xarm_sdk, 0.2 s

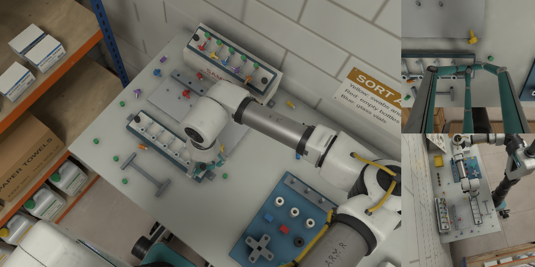R 361 32 34, -1 -1 -100, -56 -83 2, 10, tips 0 -10 197, 10 8 198, -11 6 198. Base. Camera 100 -121 1006, 32 20 -92, 54 -84 0
arm.set_servo_cartesian([360.9, 31.6, 33.9, 179.1, 0.2, -34.2])
arm.set_gripper_position(51)
arm.move_thumb(0.0, -9.6, 197.1)
arm.move_index(10.3, 7.6, 197.7)
arm.move_middle(-11.1, 5.7, 197.7)
base.move(0.0, 0.0, 0.0)

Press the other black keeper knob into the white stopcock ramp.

arm.set_servo_cartesian([361.7, 30.4, 35.0, 179.1, 0.2, -34.3])
arm.set_gripper_position(127)
arm.move_thumb(0.0, 12.9, 188.1)
arm.move_index(-20.2, -11.9, 182.7)
arm.move_middle(20.4, -12.3, 182.7)
base.move(0.1, 0.0, 0.0)
